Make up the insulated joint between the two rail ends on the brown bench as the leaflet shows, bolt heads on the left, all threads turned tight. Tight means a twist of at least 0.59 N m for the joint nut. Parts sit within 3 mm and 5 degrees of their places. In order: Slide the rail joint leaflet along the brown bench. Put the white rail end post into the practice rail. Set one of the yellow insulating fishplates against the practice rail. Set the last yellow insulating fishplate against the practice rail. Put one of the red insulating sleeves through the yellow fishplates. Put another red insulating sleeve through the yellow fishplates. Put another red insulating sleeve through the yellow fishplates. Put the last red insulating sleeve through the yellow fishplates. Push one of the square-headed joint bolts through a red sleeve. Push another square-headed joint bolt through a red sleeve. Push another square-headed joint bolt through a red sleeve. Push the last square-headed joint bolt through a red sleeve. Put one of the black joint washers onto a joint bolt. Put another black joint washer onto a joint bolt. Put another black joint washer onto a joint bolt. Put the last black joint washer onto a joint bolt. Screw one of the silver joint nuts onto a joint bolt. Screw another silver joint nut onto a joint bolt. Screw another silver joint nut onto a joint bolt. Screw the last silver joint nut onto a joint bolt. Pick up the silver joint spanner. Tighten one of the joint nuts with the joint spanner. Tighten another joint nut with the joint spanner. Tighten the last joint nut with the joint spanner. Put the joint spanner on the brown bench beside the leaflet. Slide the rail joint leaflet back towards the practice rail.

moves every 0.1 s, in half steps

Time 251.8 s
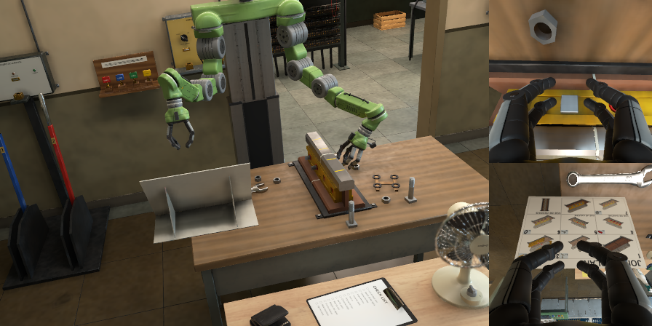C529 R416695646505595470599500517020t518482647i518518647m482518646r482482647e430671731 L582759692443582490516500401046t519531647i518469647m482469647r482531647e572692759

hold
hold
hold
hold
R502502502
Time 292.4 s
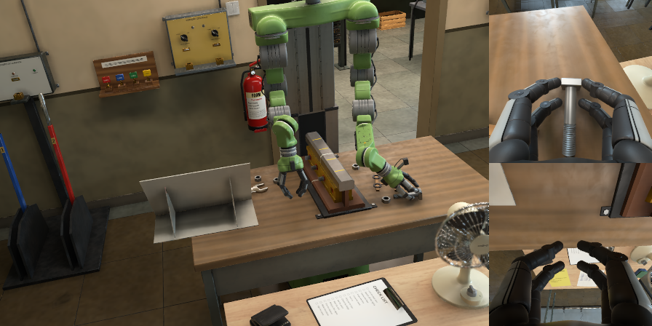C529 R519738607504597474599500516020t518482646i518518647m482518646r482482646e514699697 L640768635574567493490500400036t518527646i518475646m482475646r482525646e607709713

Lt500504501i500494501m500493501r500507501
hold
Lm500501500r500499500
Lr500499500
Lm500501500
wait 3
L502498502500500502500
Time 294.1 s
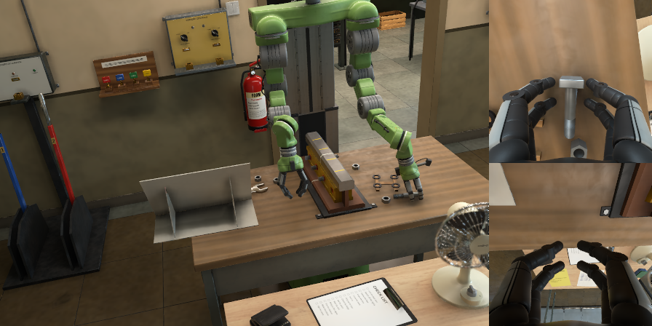C529 R519738607504597474599500516020t518482646i518518647m482518646r482482646e514699697 L641770635522598498490500400046t518531647i518469647m482469647r482531647e615704712

L506504501501500530500
hold
hold
hold
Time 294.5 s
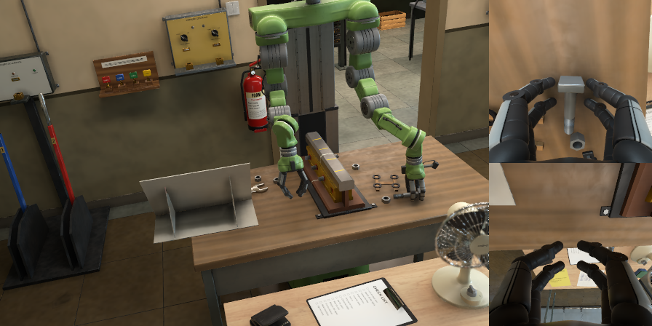C529 R519738607504597474599500516020t518482646i518518647m482518646r482482646e514699697 L642771634508600499490499400046t518531647i518469647m482469647r482531647e618703710

hold
hold
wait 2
L500500502
L498500502502500500500
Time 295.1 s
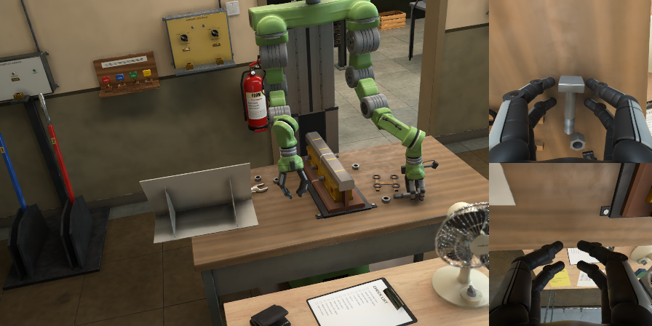C529 R519738607504597474599500516020t518482646i518518647m482518646r482482646e514699697 L642771634509600499490499400046t518531647i518469647m482469647r482531647e618703710

hold
L500500502
hold
hold
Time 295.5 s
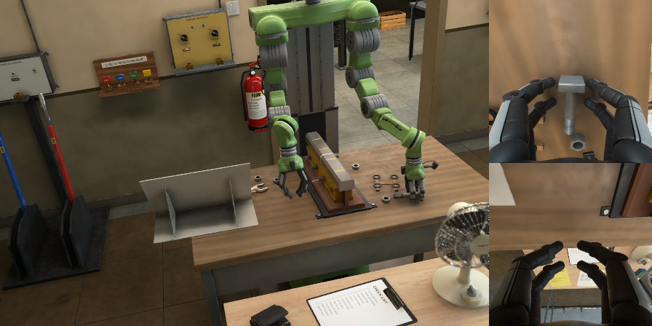C529 R519738607504597474599500516020t518482646i518518647m482518646r482482646e514699697 L642772634509600500490501400046t518531647i518469647m482469647r482531647e618703710

Lt500494500i500506500m500506500r500494500
Lt500488500i500511500m500511500r500489500
Lt500487500i500512500m500512500r500488500
Lt500497499
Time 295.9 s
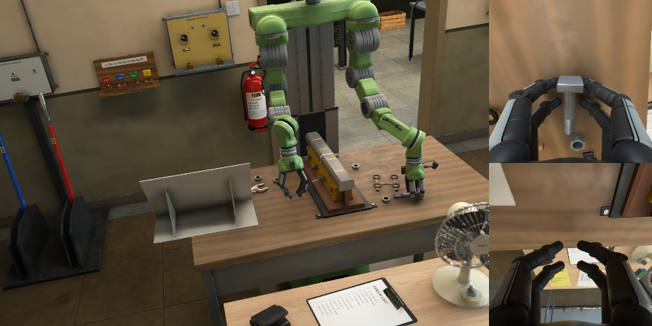C529 R519738607504597474599500516020t518482646i518518647m482518646r482482646e514699697 L642771634509600500490500400032t518523648i518475648m482479647r482521647e618703710

Lt500487494i500519492m500516493r500484493
Lt500473486i500538480m500532482r500469482
Lt500463480i500548469m500540473r500461473
Li500547470m500537475r500463476
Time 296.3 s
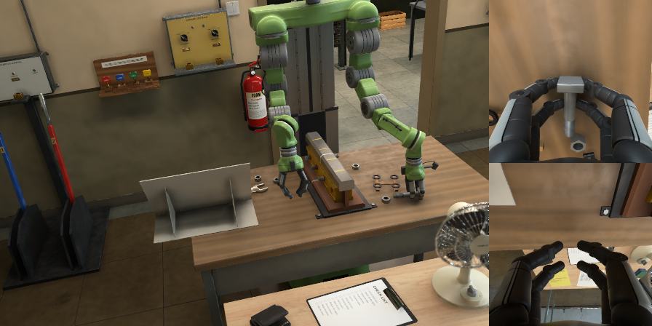C529 R519738607504597474599500516020t518482646i518518647m482518646r482482646e514699697 L642772635509600500490501400029t518522646i518477646m482486644r482514643e618703710

Lt500465481m500536476r500465477
Lr500465478
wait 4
L498492502
hold
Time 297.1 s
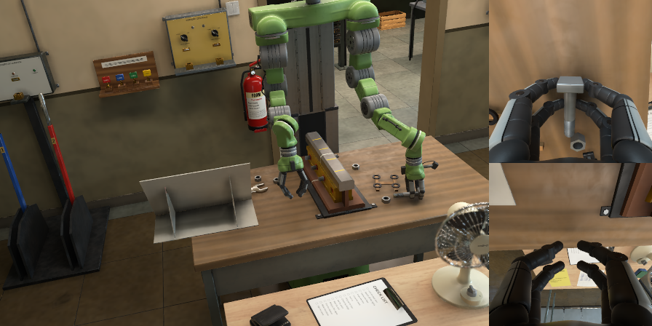C529 R519738607504597474599500516020t518482646i518518647m482518646r482482646e514699697 L642771634509600500490500400029t518522646i518477646m482486644r482514643e618703710

hold
hold
R514512520502480498500t500502500i500497500m500498500r500502500 L500476502
R529524535505456494500t500503499i500494498m500495498r500505498 L496454502
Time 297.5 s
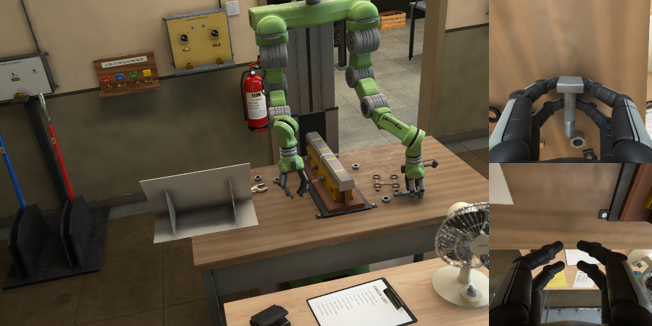C529 R521740609507597476597499525018t518483646i518517647m482517646r482483646e514700698 L642769634509600500490500400029t518522646i518477646m482486644r482514643e618703710

R535534548505436488500t500512496i500482493m500483493r500517493 L481434506498498500500
R535532548504426484500t500501500i500498500m500498500r500502500 L462430514500496502500
R534534546502422482500t500507498i500490497m500490497r500510497 L440442520500490504500
R532532541498420480500t500496503i500508504m500507504r500493504 L421462524501484506500i500547469m500536477r500466479
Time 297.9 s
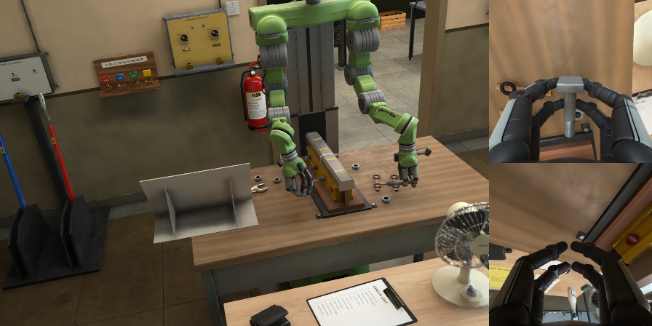C529 R529747618527595487571489569001t518490644i518506644m482507644r482493643e513702702 L633757637508600499495499400029t518522646i518477646m482486644r482514643e615700713

R532530537492420477500t500497502 L413478527501478508500
R530530539488422475500 L413482529501476508500
R532532541485424472500 L411482529501476508500
R536534544483426470500i500501500m500501500 L411484529501478508500
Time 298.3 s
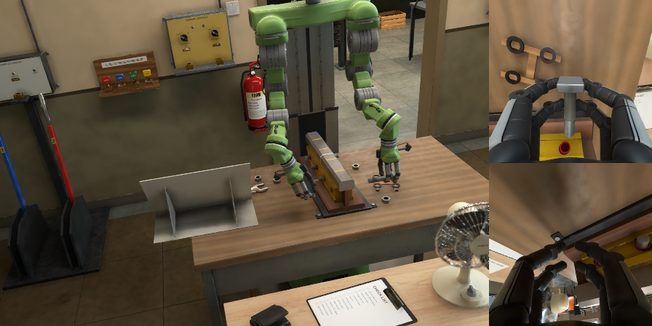C529 R536753626548588500522488597013t518486647i518514647m482514647r482486647e512705703 L615753643503600500511499401029t518522646i518477646m482486644r482514643e611698719

R543538549479428468500 L413496523501484508500
R549540551477434470500 L420510518501490506500
R556534542484458478500 L441522510
R556522528 L462526502502498502500
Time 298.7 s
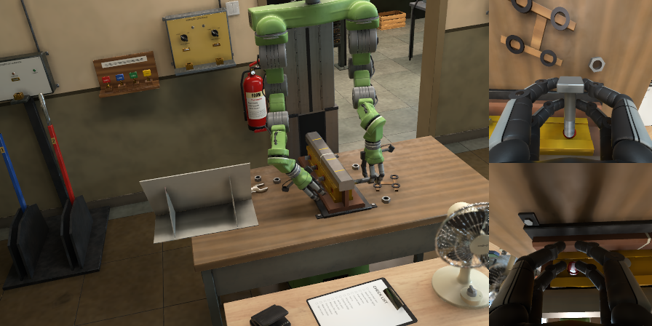C529 R545760635560579510484499599013t518486647i518514647m482514647r482486647e513709706 L601756645501600500518500402029t518522646i518477646m482486644r482514643e609697722

R537510514 L482516500
hold
R502498502
hold
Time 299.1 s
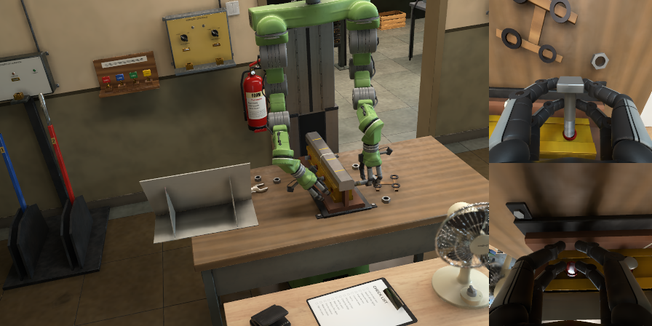C529 R550761636561579511483500599013t518486647i518514647m482514647r482486647e513710707 L599758645500600501518501402029t518522646i518477646m482486644r482514643e608698721

hold
Li500547468m500535478r500466480
hold
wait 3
L500498502
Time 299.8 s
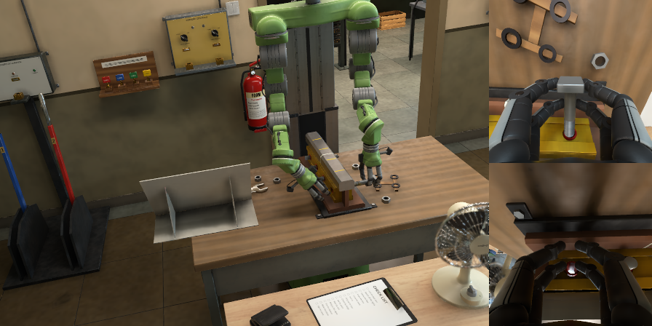C529 R550761636561579510483500599013t518486647i518514647m482514647r482486647e513710707 L599758645500600501518501402029t518522646i518477646m482486644r482514643e609698721

L500500502
hold
hold
hold
R506500505 L496500500498500498500
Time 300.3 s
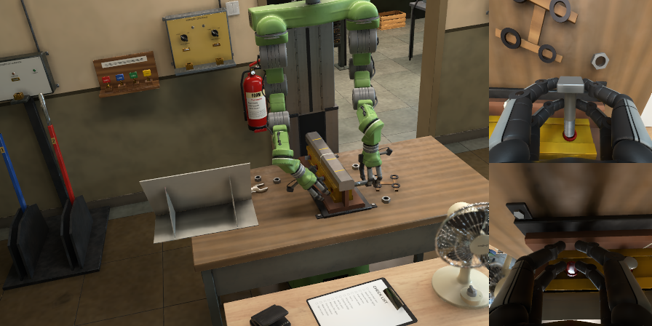C529 R550761636561579510483500599013t518486647i518514647m482514647r482486647e513710707 L599758645500600501518501402029t518522646i518477646m482486644r482514643e609698721

R509500507498500500500 L490502499499502494500
R511500507 L484502498
R510498505 L482500498
R508498503 L482498498
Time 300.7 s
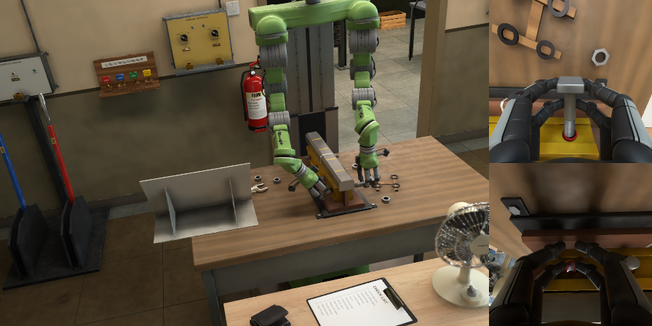C529 R552762637561579510483500599013t518486647i518514647m482514647r482486647e514710708 L596759644503600500517500401029t518522646i518477646m482486644r482514643e608698720

L482496498
L478496500
L474496499
L472496497
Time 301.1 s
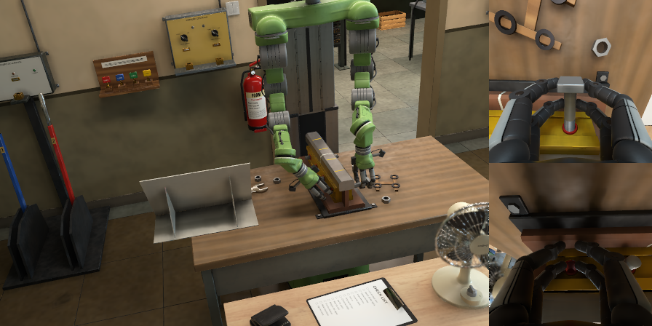C529 R552762637561579510483500599013t518486647i518514647m482514646r482486647e514710708 L592759644503600500517500401029t518522646i518477646m482486644r482514643e606698719

Rm500501500 L470496497m500535479
L470498497
Rr500499500 L472498497500500502500
L484500498499500510500
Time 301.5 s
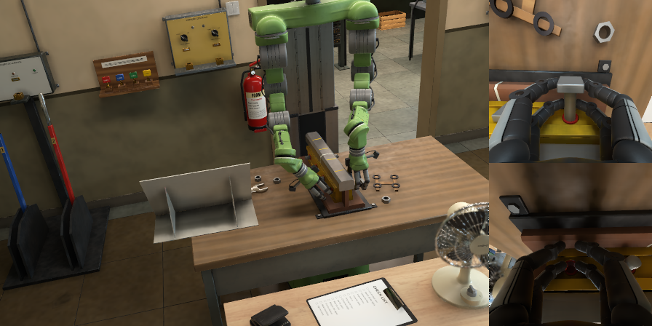C529 R552762637561579510483500599013t518486647i518514647m482514646r482486647e514710708 L586759643503600501517500401029t518522646i518477646m482486644r482514643e605697717

Rm500501501 L496502502496500516500
hold
L502498502
L500498502500500502500
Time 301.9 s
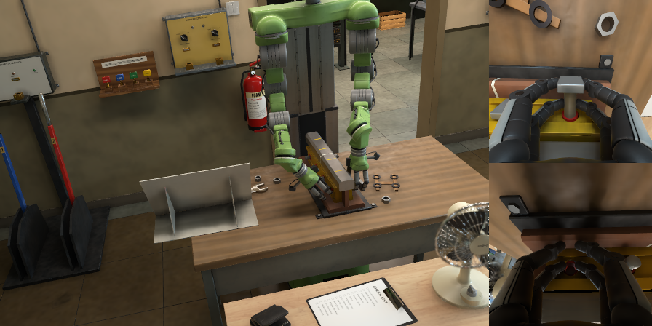C529 R552762637561579510483500599013t518486647i518514647m482514647r482485647e514710708 L585760642496600499517500401029t518522646i518477646m482486644r482514643e606698718

Rm500501500
L502496502
Lt500465480i500547467m500534480r500467481
L502496502
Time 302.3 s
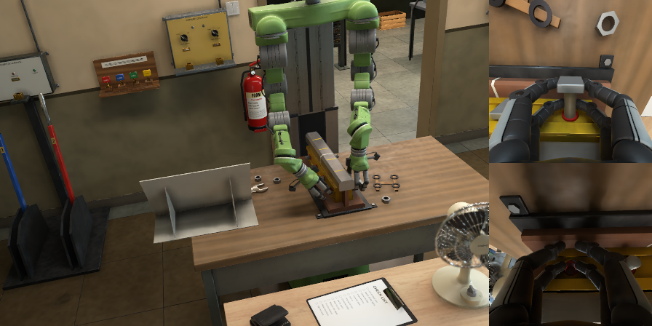C529 R552762637561579510483500599013t518486647i518514647m482515646r482485647e514710708 L585760642496600499517500401029t518522646i518477646m482486644r482514643e606698718

hold
L502496502
hold
hold
hold
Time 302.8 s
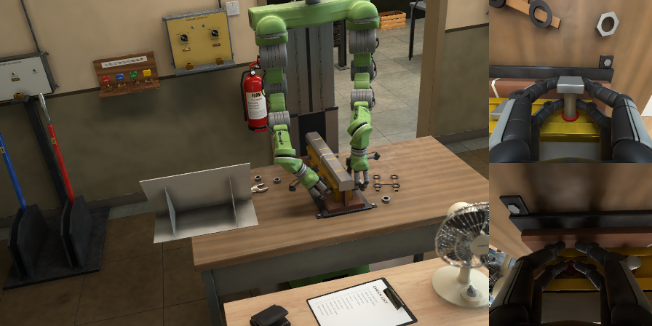C529 R552762637561579510483500599013t518486647i518514647m482514646r482485647e514710708 L585760642496600499517500401029t518522646i518477645m482486644r482514644e606698718

L502498502500500500500t500481492i500528488m500519492r500482492
Lt500500501i500501500m500501500r500499500
L500498502t500501500i500499500m500499500r500501500
Rr500501500 Lt500501500i500499500m500499500r500501500
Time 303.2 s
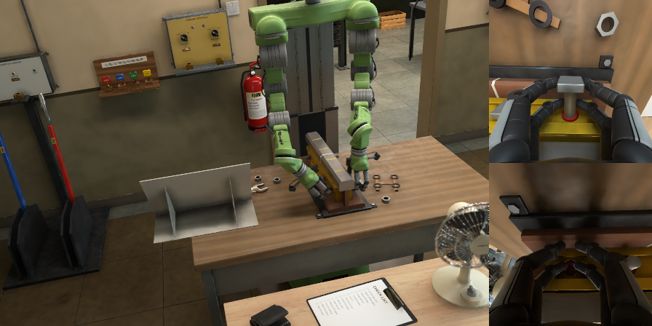C529 R552762637561579510483500599013t518486647i518514647m482514646r482485647e514710708 L585760642496600499517500401034t518525646i518475646m482483645r482516644e606698718

Lt500501499i500499499m500499499r500501499
Rm500501501 Lt500502500i500499500m500498500r500502500
Rr500499500 Lt500509500i500492500m500487501r500514501
Rm500502501r500499500 Li500491501m500485502r500515502
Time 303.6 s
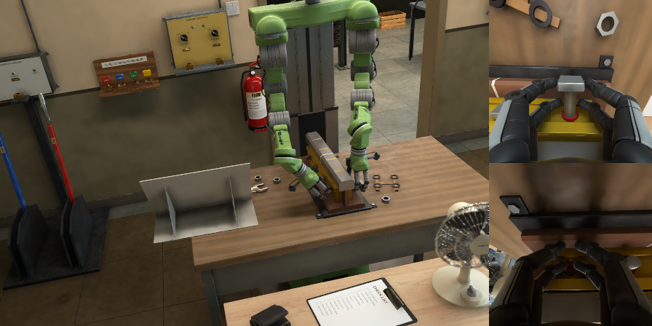C529 R552761637561579510483500599013t518486647i518514647m482514647r482486647e514710708 L585760642496600499517500401044t518530646i518471646m482476645r482524645e606698718

L502500502i500494501
Lt500501500r500506501
L510502503499500512500r500503501
L523506506495500532500
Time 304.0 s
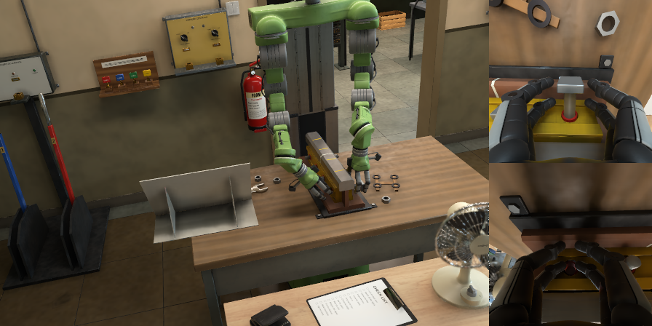C529 R552762637561579510483500599013t518486647i518514647m482515647r482485647e514710708 L586761642490600499517501401051t518533646i518466647m482468646r482533647e606698718

Rm500502500 L535508510491500547500m500499500
L539508510490500555500
L537510510490500555500
L533510507491500551500
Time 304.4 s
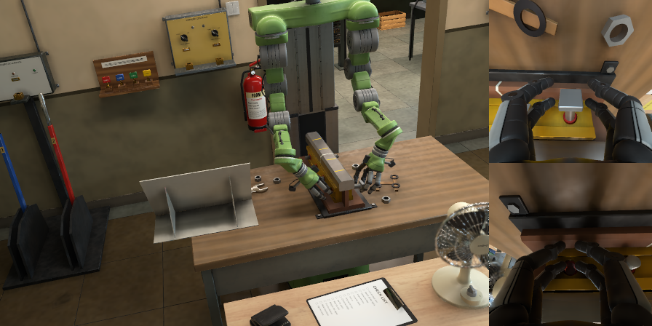C529 R552762637561579510483500599013t518486647i518514647m482514646r482485647e514710708 L592762644454589493517500401051t518533646i518466647m482467646r482533647e612701725

L526508505492498539500
L514502501
Rm500502501
hold
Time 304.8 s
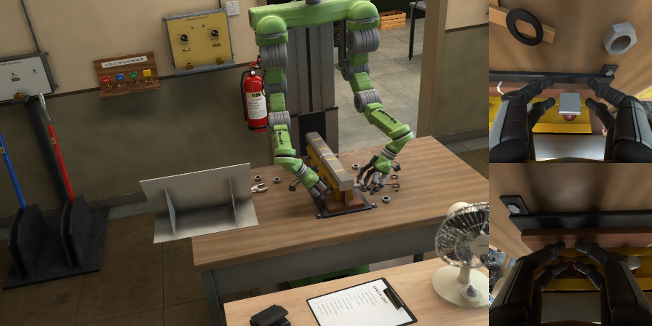C529 R552762637561579510483500599013t518486647i518514647m482515646r482485646e514710708 L594763644443582490518500402051t518533646i518466647m482467646r482533647e613703725

hold
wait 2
Lm500508501r500491500
Lm500511501r500488501
Rm500502501 Lm500519495r500481495
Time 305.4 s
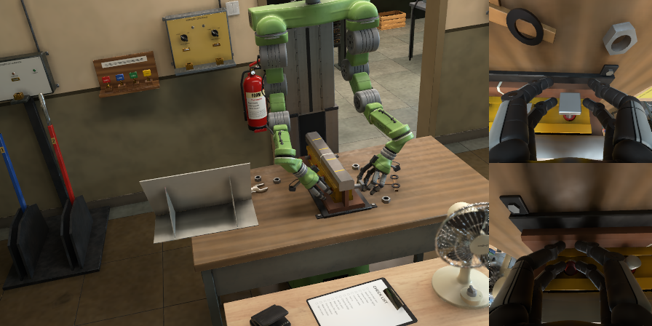C529 R552761637561579510483500599013t518486647i518514647m482515646r482485646e514710708 L594763644444582490518500402051t518533646i518466647m482473647r482527647e613703725

Lm500519494r500481494
Lm500519494r500481494
Lm500519493r500481493
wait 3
L492492501498500502500
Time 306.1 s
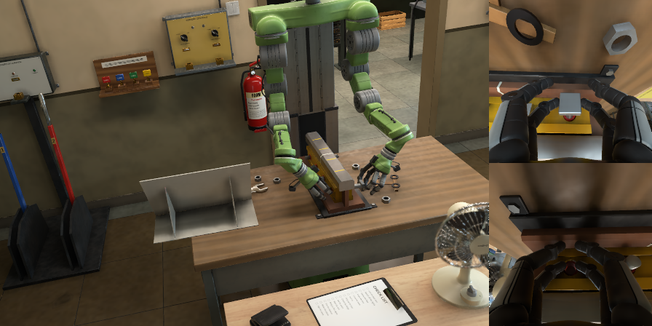C529 R552761637561579510483500599013t518486647i518514647m482515647r482485646e514710708 L594763644444582490518500402051t518533646i518466647m482477646r482523646e613703725

L484488500
L476490500498500500500
L474494499
L472494497
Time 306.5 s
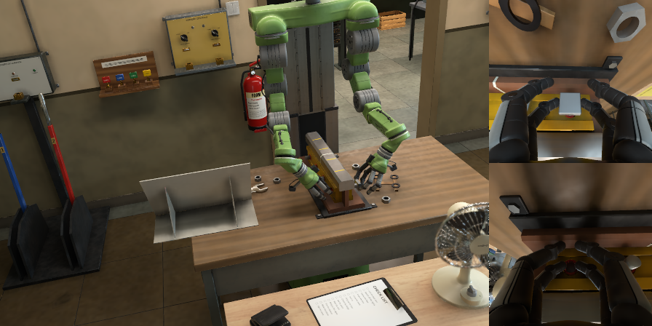C529 R552761637561579510483500599013t518486647i518514647m482515647r482485646e514710708 L590762643444582489518499402051t518533646i518466647m482477646r482523646e613703726

L474494495
L476496498
L478496500
Rr500501500 L484496500
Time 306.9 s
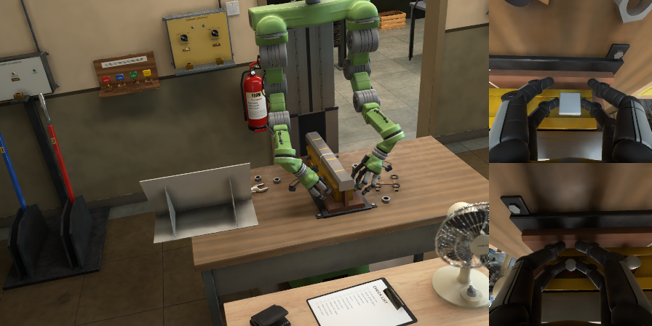C529 R552761637561579510483500599013t518486647i518514647m482516647r482484647e514710708 L585761642444582489518499402051t518533646i518466647m482477646r482523646e612703726

Rm500501501
Rr500502500
Rr500503500
Rm500500501
hold
Rr500503499
Rm500499500r500504499
R500498502
hold
Rm500499499r500504498
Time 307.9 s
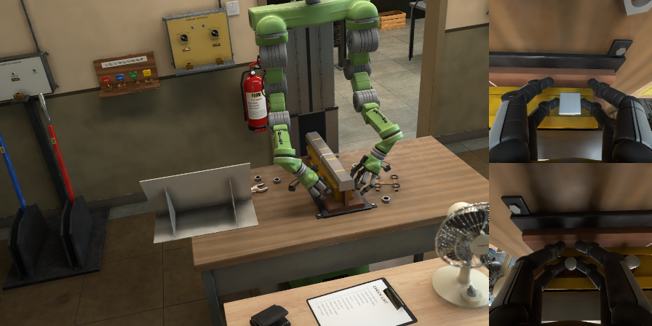C529 R552761637561579510483500599013t518486647i518514647m482516648r482484647e513710708 L584761642444582489518499402051t518533646i518466647m482477646r482523646e612703726

R502500502r500504498
Rt500499500i500501500
Rt500496500i500504500m500501499r500500499 L496498502
L492500499
Rt500498500m500501499r500499499 L488500499
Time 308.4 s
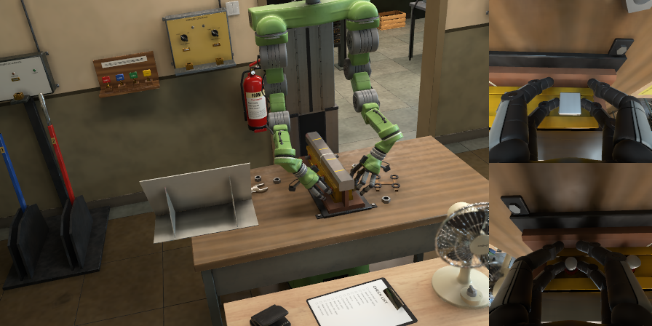C529 R552761637561579510483500599017t518483647i518516647m482517647r482484646e514710708 L584761642444582489518499402051t518533646i518466647m482477646r482523646e612703726

Ri500501500 L488498499
Rr500499500 L492496499
hold
Rr500499501
Rm500501501r500499501
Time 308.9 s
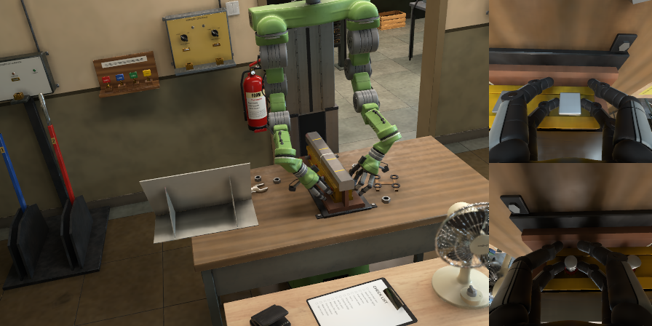C529 R552761637561579510483500599020t518482647i518518647m482518646r482483646e514710708 L582761642444582489517499402051t518533646i518466647m482477646r482523646e612703725

Rr500499501
hold
L496498502m500516494r500484494
Rr500498501 Lm500507498r500493498
Lm500500501r500501500
Lt500501500i500499500m500499500
Rr500498500 Lt500503500i500497500m500498500r500501500
Lt500504500i500496500m500497500r500501500
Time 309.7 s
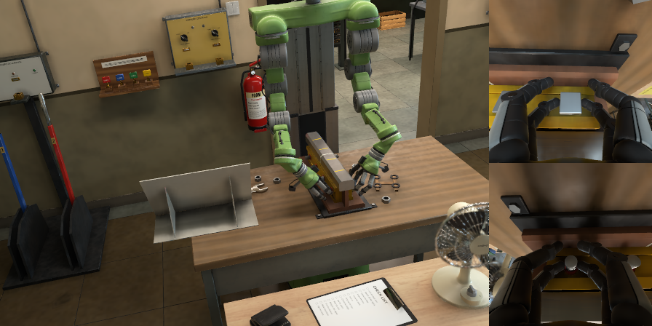C529 R552761637561579510483500599020t518482647i518518647m482518647r482483647e514710708 L582761642444582489517499402051t518534646i518466647m482476646r482525646e612703726

Lm500496500r500502500
Lt500500501i500499500r500503500
L498498502t500498500i500501500m500496501
L512498503m500496501
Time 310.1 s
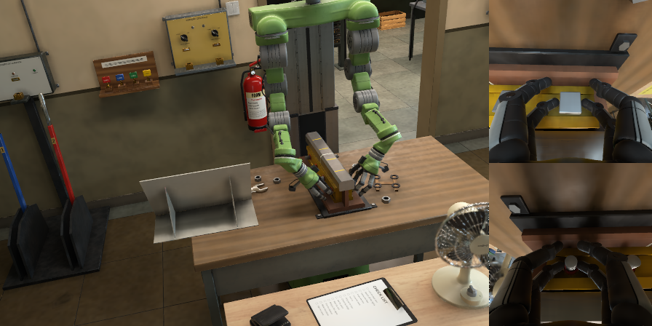C529 R552761637561579510483500599020t518482647i518518647m482518647r482481647e514710708 L582761642444582489518499402056t518535646i518463647m482473646r482527646e612703726

L529496507m500496501r500503501
L529496507i500501500m500496500r500504500
Rr500501500 L516498506m500494500r500507500
Lr500506500
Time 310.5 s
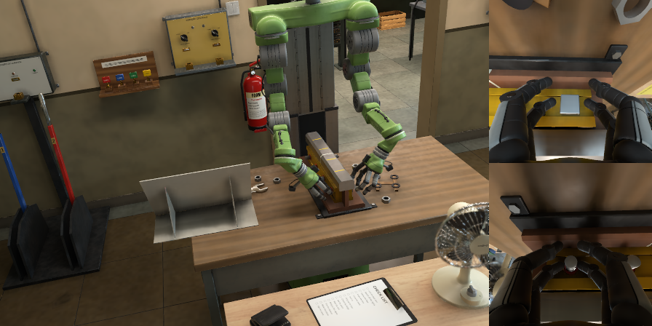C529 R552761637561579510483500599020t518482647i518518647m482518647r482481647e513710708 L587761643444582489518499402054t518535646i518464647m482467646r482532646e612703726

hold
Rm500499500
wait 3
L498500502
hold
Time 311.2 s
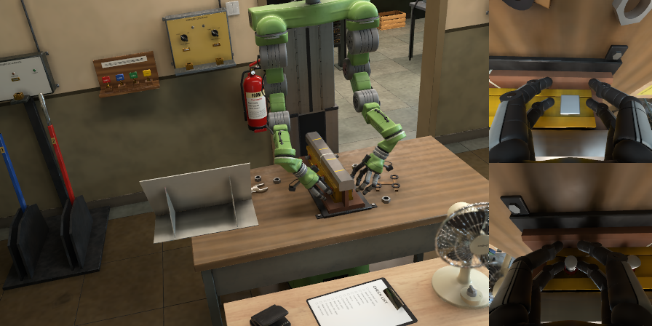C529 R552761637561579510483500599020t518482647i518518647m482518647r482482647e514710708 L586761643444582489518499402054t518535646i518464647m482465646r482535646e612703726

Rm500501500
hold
R498498502t500499500i500501500m500502500r500499500 L504498502
R480490498t500493500i500507500m500508500r500493500 L525490507502500500500
R456476496500498502500t500488500i500512500m500513500r500488500 L553480511506500501500
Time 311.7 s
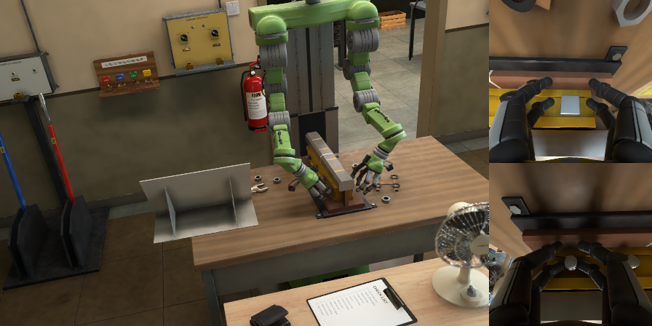C529 R550761637561579510483500599024t518480647i518520647m482520647r482480647e513710708 L588760643444582489518499402054t518535646i518464647m482465646r482535646e612702726

R466442495498490504500t500489500i500512500r500488500 L583472514518500500500
R496408496493480509500 L603470512530498497500
R524390496489474513500 L618468508539496496500
R538390500484470515500 L622470506541494492500
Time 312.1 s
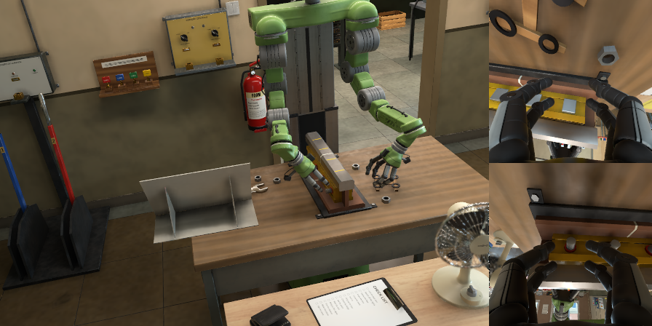C529 R548745636555582512473504596046t518469647i518531647m482531647r482469647e513704704 L607755646444583503519517403054t518535646i518464647m482465646r482535646e618697717

R550402507478468514500 L622466510535486487500
R561414512471470513500 L617460518526478483500
R572434519465472513500 L614456528514470477500
R582454524463474512500 L611456533507466475500
